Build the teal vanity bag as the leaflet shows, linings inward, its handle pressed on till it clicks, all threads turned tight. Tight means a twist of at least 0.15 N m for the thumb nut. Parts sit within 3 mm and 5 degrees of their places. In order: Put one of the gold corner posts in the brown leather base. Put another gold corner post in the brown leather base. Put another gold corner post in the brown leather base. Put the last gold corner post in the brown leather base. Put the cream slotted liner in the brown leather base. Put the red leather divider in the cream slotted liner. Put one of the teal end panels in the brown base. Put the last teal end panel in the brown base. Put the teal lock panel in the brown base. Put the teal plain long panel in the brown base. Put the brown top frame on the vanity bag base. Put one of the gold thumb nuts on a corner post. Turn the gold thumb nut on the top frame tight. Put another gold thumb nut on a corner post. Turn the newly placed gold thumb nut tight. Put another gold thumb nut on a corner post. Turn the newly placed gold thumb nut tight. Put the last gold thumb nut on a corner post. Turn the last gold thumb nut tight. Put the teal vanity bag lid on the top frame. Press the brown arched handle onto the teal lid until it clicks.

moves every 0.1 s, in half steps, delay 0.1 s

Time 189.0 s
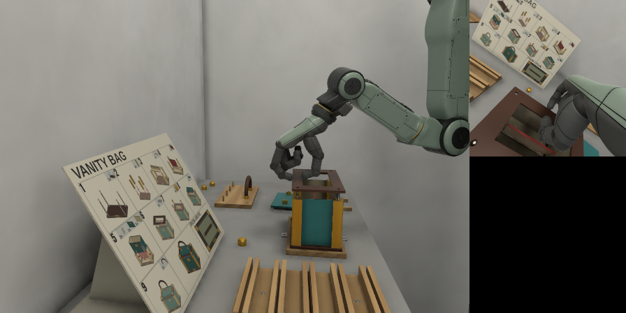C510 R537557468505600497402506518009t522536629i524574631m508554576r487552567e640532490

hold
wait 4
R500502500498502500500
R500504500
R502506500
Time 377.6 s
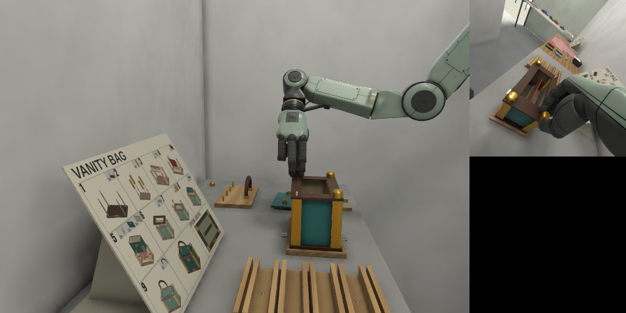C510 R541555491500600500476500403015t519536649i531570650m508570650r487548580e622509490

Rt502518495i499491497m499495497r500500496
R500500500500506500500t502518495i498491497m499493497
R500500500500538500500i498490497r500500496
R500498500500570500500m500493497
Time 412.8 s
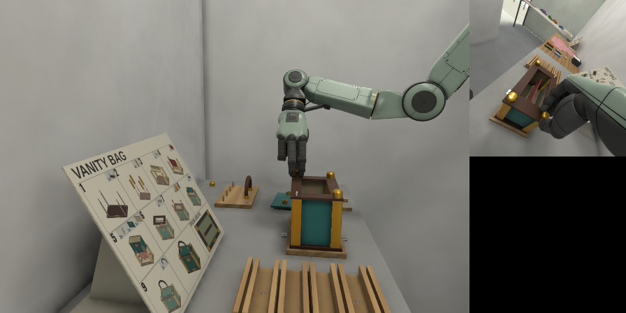C510 R541555491500600500469500405013t520538648i531570650m508571650r487549575e626511489

R502500500500584500500t501511497i498494498m500495498r500500497
R500500500500582500500t502512497i498493498r500501497
R500500500501578502500t502513496i498492497m500493497r500501497
R500500500501574502500t502514496r500501497
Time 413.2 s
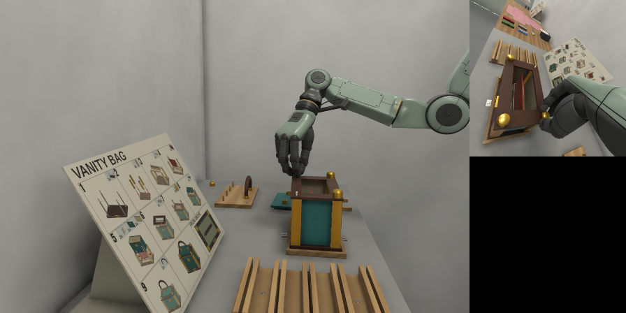C510 R541555491501600500424501435013t519538648i531570650m508570650r487549572e638518484

R500500500500570500500r500501497
R500500500500568500500
R500500500502566500500
R500500500502564500500
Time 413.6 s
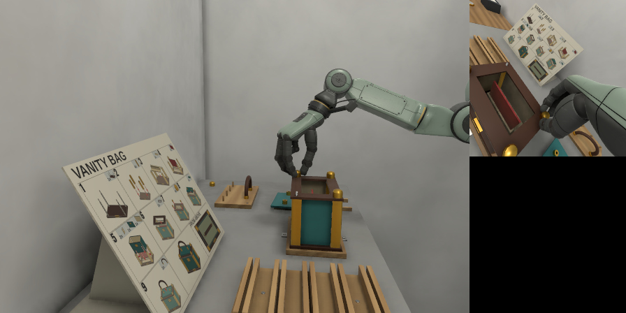C510 R541555491501600500400501491012t519538648i531569650m508570649r487551568e650523476

R500500500500564500500
R500500500500564502500
R500500500500566500500
R500498500500566500500
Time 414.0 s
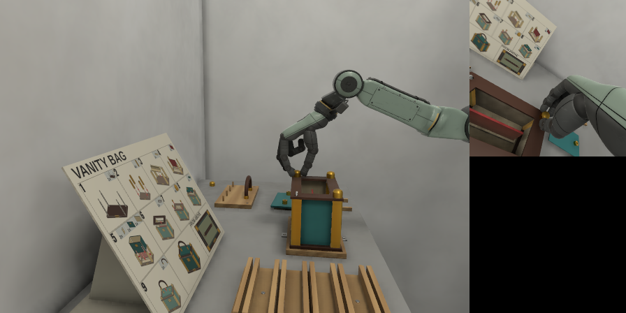C510 R541555491500600500406500534012t519538648i531569650m508570649r487551568e652523472

R500500500502566500500
R500500500502568500500
R500498500500572498500
R500500500500576498500
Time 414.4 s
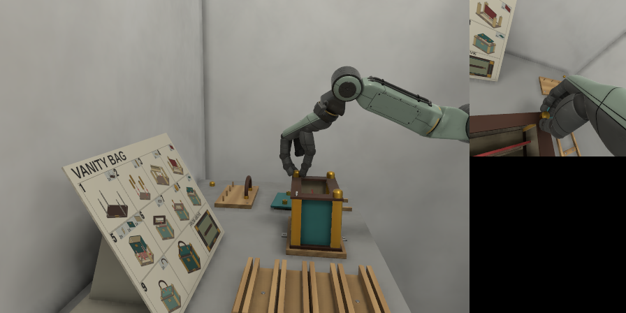C510 R541555491500600500435500576012t519538648i531569650m508570649r487551568e647522469

R500500500500578500500
R500498500500580500500
R500500500499582498500
R500498500500568498500
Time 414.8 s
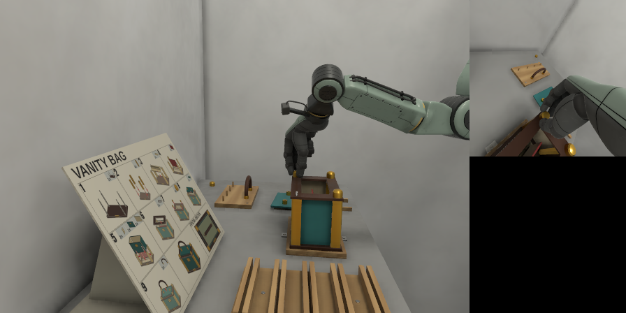C510 R541555491499600500498500600012t519538648i531569650m508570649r487551568e628515466

R500498500500534498500
hold
Rt503512497i498493498r500501499
Rt503509498i499494498m500495498
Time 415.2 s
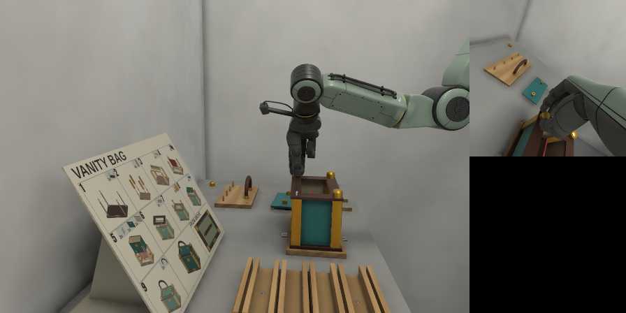C510 R541555491500600500521500598012t518538648i531569650m508570649r487551568e624512465

R500498500500498500500t502505499i499496499m500497499
R500498500500496500500t500501500i500499500m500499500r500499501
R500500500500494500500t499500500i500501500m500501500
R500500500500494500500t499500500
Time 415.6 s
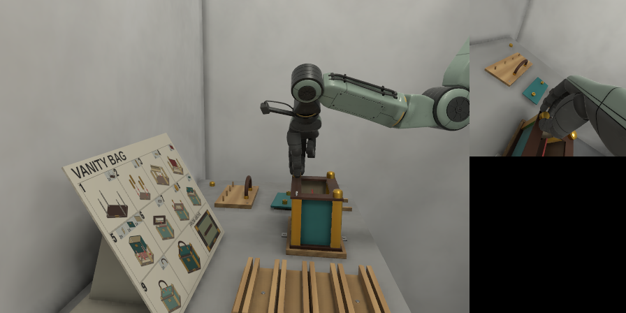C510 R541555491500600500519500598014t519537649i531570650m508571650r487551567e624513466

R500500500500492500500t499500499i500501499m500501499
R500500500500490500500t499499499m500501499
R500500500500476502500t499496500i500504500m500504500
R500500500500448502500t500494500i499508500m500508500r500499505
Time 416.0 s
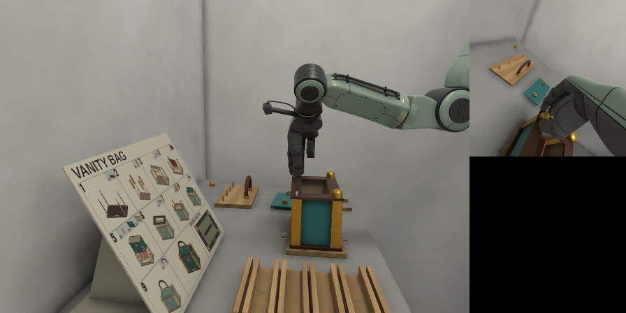C510 R541555491500600500511500599017t518536648i531572649m508573649r487551568e628514466

R502500500500426500500t501496500m500508500r500499506
R502500500500420500500t501499500m500504500r500499507
R502500500500420502500t501502500r500499506
R500500500500422502500r500499505
